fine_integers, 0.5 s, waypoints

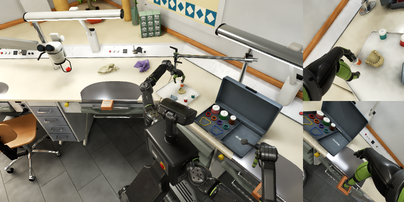R 354 -310 246, 0 0 -100, 95 33 0, 96, tips 15 -12 123, 21 106 124, 4 106 125, -13 107 122, -28 104 102. L 524 576 69, 0 -1 -100, -94 34 0, 44, tips 15 -17 125, 24 -77 126, 6 -77 125, -10 -40 66, -22 -39 59. Base. Camera -346 -494 1235, 33 62 -71, 85 -53 -6
35384,-30980,24637,-18208,-25548,25,9600,1496,-1203,12307,2111,10564,12424,395,10632,12533,-1254,10667,12163,-2815,10435,10223,52415,57597,6934,18033,-25610,129,4433,1490,-1744,12460,2402,-7669,12558,631,-7685,12528,-1008,-3993,6589,-2154,-3934,5927,0,0,0

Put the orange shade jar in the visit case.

35401,-30972,24629,-18206,-25552,6,9600,1492,-1200,12307,2112,10562,12425,393,10631,12533,-1256,10666,12164,-2816,10434,10224,55414,56714,6800,18053,-25633,108,4424,1466,-1684,12458,2398,-7665,12560,632,-7738,12567,-1022,-3993,6519,-2128,-3933,5927,-2,4,2
